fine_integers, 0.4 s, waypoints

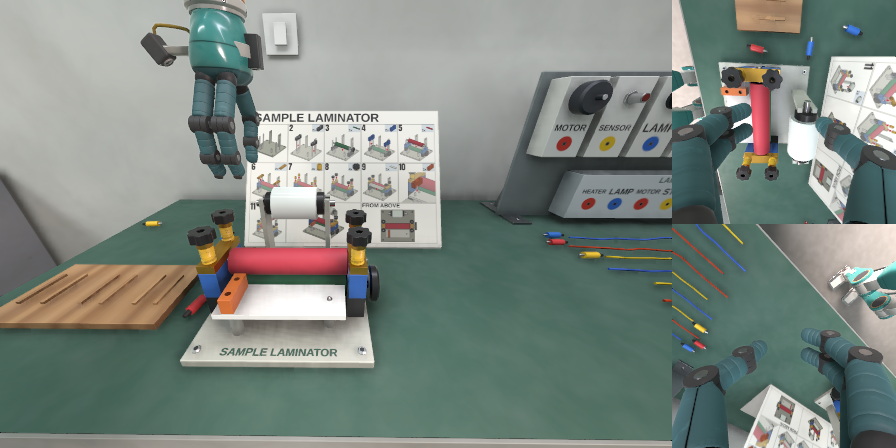R 383 -384 230, 1 1 -100, -71 70 0, 34, tips 0 -26 145, 12 25 147, -12 25 147. L 516 129 212, 2 2 -100, 100 -2 2, 65, tips 0 42 145, 12 -41 146, -12 -40 146. Base. Head 0 26. Camera 200 0 266, 90 0 -44, 0 -100 0
38328,-38385,23018,-12046,28921,61,3400,0,-2594,14493,1152,2522,14696,-1151,2510,14675,51628,12868,21207,-22360,-22007,-486,6495,0,4157,14509,1151,-4056,14648,-1152,-4040,14621,0,0,0,-5,4509

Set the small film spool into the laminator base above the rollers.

38295,-38447,23012,-11845,29008,-58,3415,0,-2556,14497,1152,2513,14603,-1151,2499,14681,46568,21373,22810,-22331,-21983,-436,6540,0,4240,14508,1152,-4092,14650,-1152,-4076,14623,12,5,1,-19,4509
